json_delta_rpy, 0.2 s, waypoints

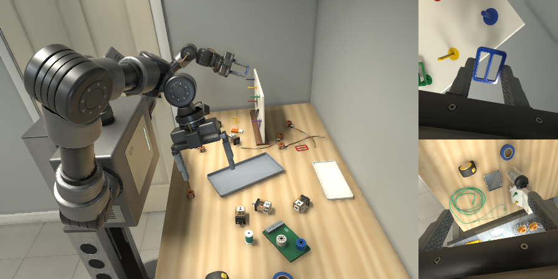R 370 -186 388, 21 -26 -94, 98 3 21, 110. L 484 684 284, 91 -1 -41, 34 58 74, 39. Base. Camera 465 -776 879, -11 82 -56, 99 6 -11

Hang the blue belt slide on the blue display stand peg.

{"right": {"position": {"x": 0.8, "y": 0.2, "z": 0.0}, "rotation": {"roll": -0.1, "pitch": 0.0, "yaw": 0.4}}, "left": {"position": {"x": -21.8, "y": 28.7, "z": -40.0}, "rotation": {"roll": -7.5, "pitch": -2.1, "yaw": 5.4}, "grip": 0.27}, "base": {"forward": 0.0, "left": 0.0, "turn_left": -0.1}}
